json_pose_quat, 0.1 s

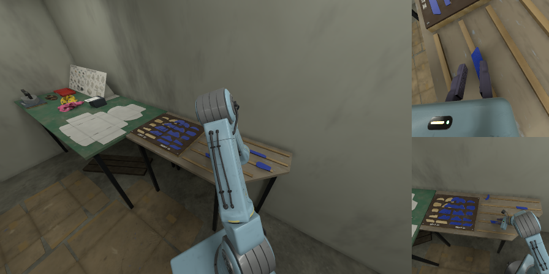R 512 -151 58, 81 23 -54, 28 -96 0, 25. Head -26 38. Camera 17 147 621, 71 -35 -62, -44 -90 0
{"arm": {"position": [0.512, -0.151, 0.058], "rotation": [0.067, -0.870, -0.125, -0.473], "gripper": 0.025}, "head": [-0.455, 0.663]}

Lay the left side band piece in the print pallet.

{"arm": {"position": [0.498, -0.160, 0.049], "rotation": [0.068, -0.867, -0.122, -0.479]}}
